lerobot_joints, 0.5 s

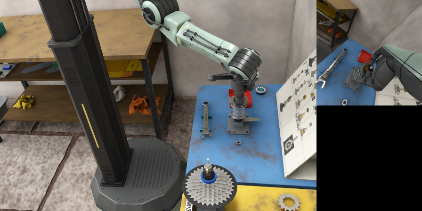R joints 40 38 44 33 -104 -122, 546 -260 949, 1 4 -100, 10 99 4, 10, tips 22 37 127, 25 77 131, 8 54 76, -13 52 67. Torso joints 839. Base. Camera 491 -1178 1679, -20 76 -62, 98 14 -14
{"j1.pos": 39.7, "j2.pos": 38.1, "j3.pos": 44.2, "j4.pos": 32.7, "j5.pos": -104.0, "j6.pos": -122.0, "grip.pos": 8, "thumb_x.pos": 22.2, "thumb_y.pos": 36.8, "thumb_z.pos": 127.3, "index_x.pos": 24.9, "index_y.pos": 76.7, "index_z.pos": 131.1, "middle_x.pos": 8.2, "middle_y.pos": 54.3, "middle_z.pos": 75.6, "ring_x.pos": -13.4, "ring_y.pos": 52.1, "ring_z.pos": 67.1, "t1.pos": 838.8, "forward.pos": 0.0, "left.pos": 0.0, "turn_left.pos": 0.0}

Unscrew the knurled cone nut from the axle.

{"j1.pos": 36.0, "j2.pos": 48.2, "j3.pos": 24.3, "j4.pos": 24.0, "j5.pos": -103.8, "j6.pos": -142.1, "grip.pos": 1, "thumb_x.pos": 25.0, "thumb_y.pos": 57.6, "thumb_z.pos": 117.5, "index_x.pos": 28.1, "index_y.pos": 52.6, "index_z.pos": 116.3, "middle_x.pos": 8.3, "middle_y.pos": 53.8, "middle_z.pos": 76.0, "ring_x.pos": -13.4, "ring_y.pos": 52.1, "ring_z.pos": 67.1, "t1.pos": 838.5, "forward.pos": 0.0, "left.pos": 0.0, "turn_left.pos": 0.0}
